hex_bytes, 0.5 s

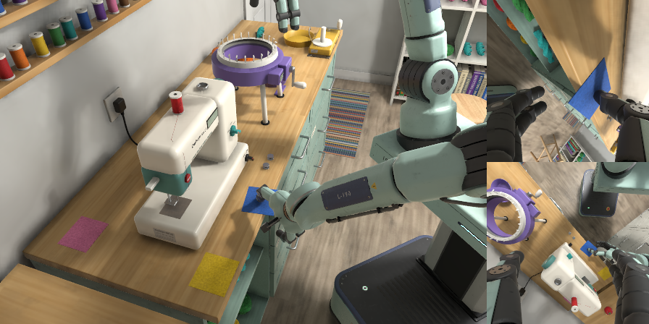R 52 345 964, 0 100 0, 42 0 -91, 152, tips 0 -92 177, 15 90 178, -15 90 178. L 52 825 728, -23 77 60, -57 -61 56, 87, tips 0 58 177, 15 -51 178, -15 -51 178. Camera 807, -3 65 76, 100 4 0

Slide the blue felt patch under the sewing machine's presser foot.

7FF8028008008007FF0008008008008008008008008008007DD85079774C8757C57C580087C80180086D8008008827FE
